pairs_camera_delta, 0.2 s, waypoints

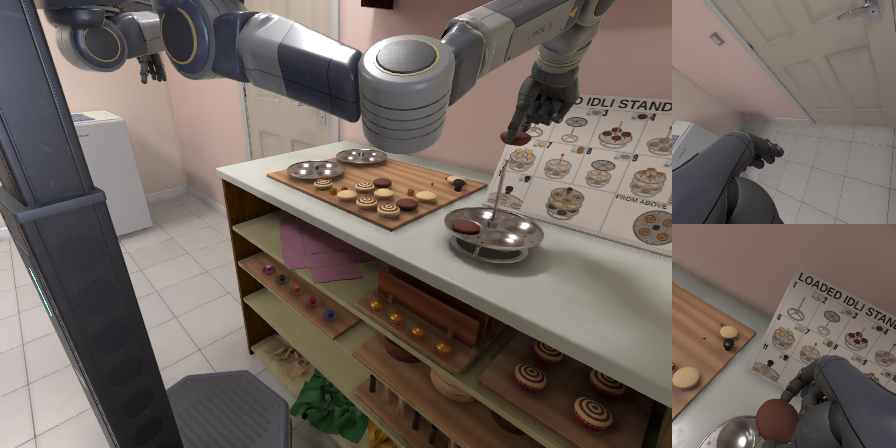R 332 -168 635, -22 81 55, 68 -27 68, 27, tips 15 18 124, 15 75 125, 7 45 66, -10 42 59, -22 41 53. L -577 -461 1097, 1 90 44, -1 44 -90, 96, tips 15 12 123, 21 -106 124, 4 -106 125, -13 -107 122, -28 -104 102. Base. Camera 1230, -1 -90 -44

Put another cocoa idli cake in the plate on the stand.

R: position x=+24 y=+30 z=-15 rotation rx=-0.6 ry=-3.4 rz=-1.6 grip=-14 thumb thumb_x=+0 thumb_y=+4 thumb_z=+0 index index_x=+0 index_y=-5 index_z=-1 middle middle_x=+0 middle_y=+0 middle_z=+0 ring ring_x=+0 ring_y=+0 ring_z=+0 little little_x=+0 little_y=+0 little_z=+0 | L: position x=+0 y=+0 z=+0 rotation rx=+0.0 ry=+0.0 rz=+0.0 | base forward=+0 left=+0 turn_left=+0.0
